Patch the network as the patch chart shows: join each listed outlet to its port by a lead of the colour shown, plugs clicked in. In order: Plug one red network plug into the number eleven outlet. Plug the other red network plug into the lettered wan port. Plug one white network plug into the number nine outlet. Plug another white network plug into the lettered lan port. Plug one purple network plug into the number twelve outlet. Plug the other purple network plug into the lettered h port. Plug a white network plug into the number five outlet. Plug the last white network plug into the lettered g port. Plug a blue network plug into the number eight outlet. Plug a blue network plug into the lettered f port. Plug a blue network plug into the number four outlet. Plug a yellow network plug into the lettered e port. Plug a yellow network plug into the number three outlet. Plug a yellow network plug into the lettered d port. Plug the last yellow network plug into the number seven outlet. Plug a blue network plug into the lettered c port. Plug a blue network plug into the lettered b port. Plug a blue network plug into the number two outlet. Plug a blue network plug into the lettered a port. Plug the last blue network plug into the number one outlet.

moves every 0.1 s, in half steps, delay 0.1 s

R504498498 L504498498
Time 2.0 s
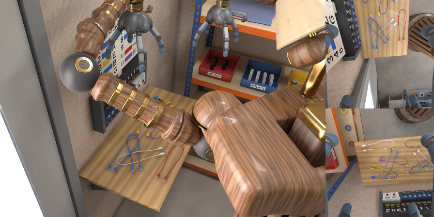C541 R571673572500600500404500472195t500390679i609500679m500609679r391500679e670627547 L479658514500600500596500528195t500610679i610500679m500390679r390500679e450619419

hold
R502498498
R500498496500498502500
R499498494
R497500494502496502500
R495500494502494502500
R493498493500494502500e489518507
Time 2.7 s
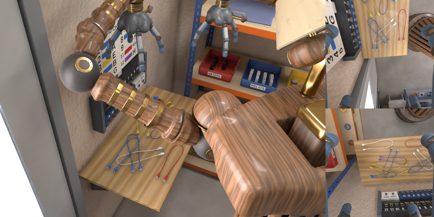C541 R570673572499600501405499470195t500390679i609500679m500609679r391500679e670628547 L479658514500600500596500528195t500610679i610500679m500390679r390500679e449619419

R491498491500494504500e489520509
R489498491502492504500e487520509
R487498489503492506500
R485498487503490506500
R485496487503490506500e487520507
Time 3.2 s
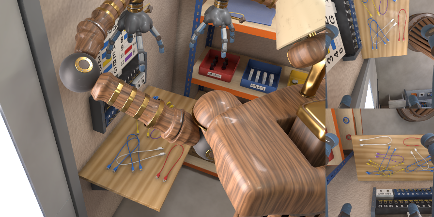C541 R566673570496600502407497463195t500390679i609500679m500609679r391500679e668631549 L479658514500600500596500528195t500610679i610500679m500390679r390500679e449619419

R483496487503488506500e485526509
R481496488503488508500e485526509
R479494486505488508500e485526509
R480496484505486508500e485528509
R478492484505486510500e485528509
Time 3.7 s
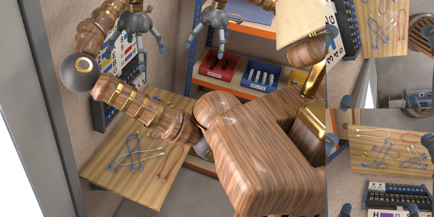C541 R560672567489599504412492453195t500390679i609500679m500609679r391500679e665637550 L479658514500600500596500528195t500610679i610500679m500390679r390500679e449619419

R476492482503486510500e483534510
R476490482505484510500e481530508
R476490482505484512500e483532508
R476488482505484514500e483538510
R476488482505484514500e481536508
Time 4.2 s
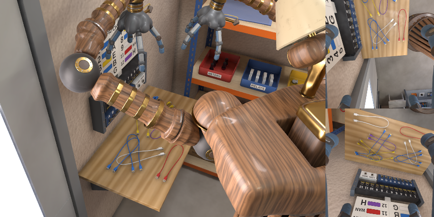C541 R552669562479598506421487440195t500390679i609500679m500609679r391500679e662644553 L479658514500600500596500528195t500610679i610500679m500390679r390500679e450619419

R476486482507484513500e479540508
R476482482507486513500e474540506
R476482482507486515500e478540506
R476482482508484517500e480546506
R479478486508484517500e476544504
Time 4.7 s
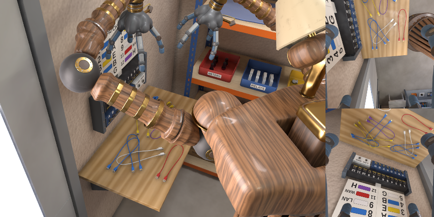C541 R545666559468594508432482429195t500390679i609500679m500609679r391500679e657655555 L479658514500600500596500528195t500610679i610500679m500390679r390500679e450619419

R481478488508486517500e474546502
R483476487508488519500e478548502
R485476489510488519500e476548500
R485474489510488519500e474552498 Le499500508
R487474493510488519500e474554498 Le499496506
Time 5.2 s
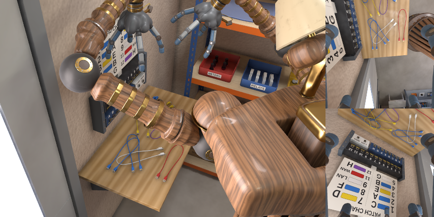C541 R538660555451587509446478419195t500390679i609500679m500609679r391500679e651667555 L479658514500600500596500528195t500610679i610500679m500390679r390500679e450620419

R492472497510490521500e478554496
R496476500508492521500e475558494
R500474504508494521500e475556492
R503476508510496521500e477562490
R507476511510498523500e479564488
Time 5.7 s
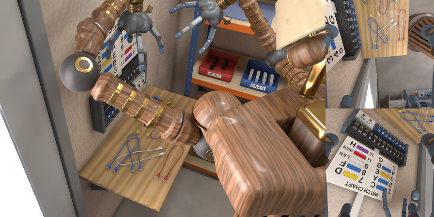C541 R534651555433573511460476412195t500390679i609500679m500609679r391500679e645682554 L479658514500600500596500528195t500610679i610500679m500390679r390500679e450619419

R509478515510498523500e479562486
R514480521510500521500e478562484
R520482524510504521500e474562480
R525486530508506521500e472564476
R531488533506508522500e474564474
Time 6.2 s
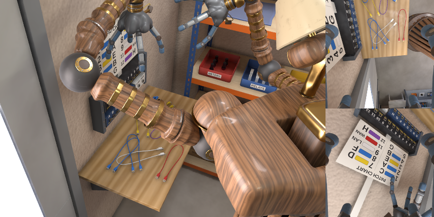C541 R535645560420558515466477409195t500390679i609500679m500609679r391500679e638699550 L479658514500600500596500528195t500610679i610500679m500390679r390500679e450619419

R535490537506510522500e475564472
R539488535504510522500e469558469
R541486533500510522500e465550469
R539482529496508520500e463538471
R534478521494506521500e459526473
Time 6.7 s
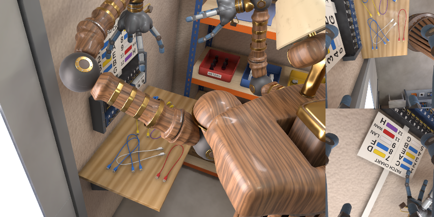C541 R545641572411538525464472411195t500390679i609500679m500609679r391500679e631715542 L479658514500600500596500528195t500610679i610500679m500390679r390500679e450619419

R529470511490504521500e456516474
R525466506486500521500e452506476
R522462502484496524500e448498477
R520464498482496524500e446496475
R518466498480494524500e448494475
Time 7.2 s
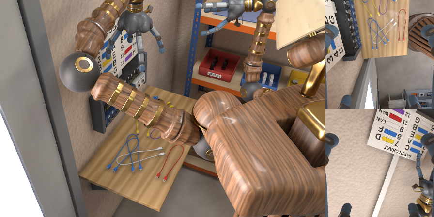C541 R552633576405521522470455416195t500390679i609500679m500609679r391500679e618718535 L479658514500600500596500528195t500610679i610500679m500390679r390500679e450619419

R518472498478492524500e447494473
R518480500478492524500e447494469
R516486501478490522500e447494467
R514492501478490522500e449494466
R514500503476490522500e448496462
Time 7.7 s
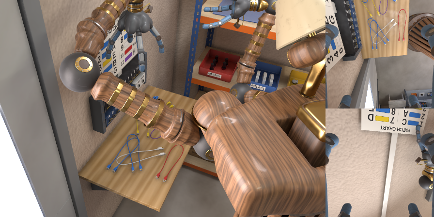C541 R556626576401503511489434426195t500390679i609500679m500609679r391500679e603716527 L479658514500600500596500528195t500610679i610500679m500390679r390500679e450619419

R512506505474490522500e450496460
R508514503474488520500e452498458
R506522503474488520500e454498456
R502530504474488520500e454498452
R498536502472486519500e456498452
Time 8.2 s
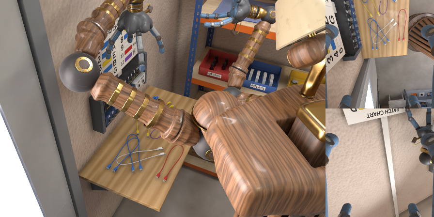C541 R558628577401486503510419443195t500390679i609500679m500609679r391500679e589715516 L479658514500600500596500528195t500610679i610500679m500390679r390500679e450619419

R494542499472486519500e457498450
R492548497472486519500e459498447
R490554495471484517500e461498447
R487556493471486517500e463496447
R485556491471488517500e463492445
